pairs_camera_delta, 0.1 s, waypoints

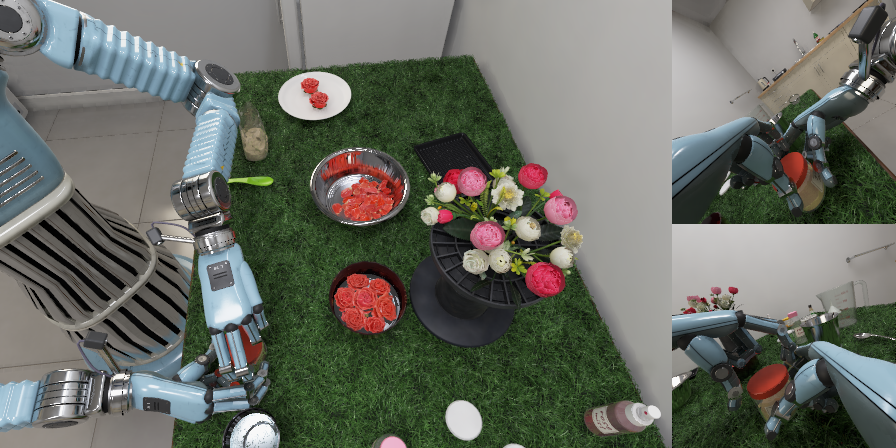R -169 229 649, 41 -38 83, 88 39 -26, 82, tips 16 40 127, 26 139 127, 7 139 127, -9 63 72, -21 61 62. L -161 193 625, 6 63 78, -30 -73 61, 83, tips 16 -39 127, 26 -139 127, 7 -139 127, -9 -63 71, -20 -60 62. Camera 701, -2 -54 -84

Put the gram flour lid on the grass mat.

R: grip=+1 thumb thumb_x=+0 thumb_y=-1 thumb_z=+0 index index_x=+0 index_y=+0 index_z=+0 middle middle_x=+0 middle_y=+1 middle_z=+0 ring ring_x=+0 ring_y=-1 ring_z=-1 little little_x=+0 little_y=+0 little_z=-1 | L: position x=+0 y=+0 z=+0 rotation rx=+0.2 ry=+6.7 rz=+11.3 grip=+1 thumb thumb_x=+0 thumb_y=+0 thumb_z=+0 index index_x=+0 index_y=+0 index_z=+0 middle middle_x=+0 middle_y=+0 middle_z=+1 ring ring_x=+0 ring_y=+1 ring_z=+0 little little_x=+0 little_y=+0 little_z=-1
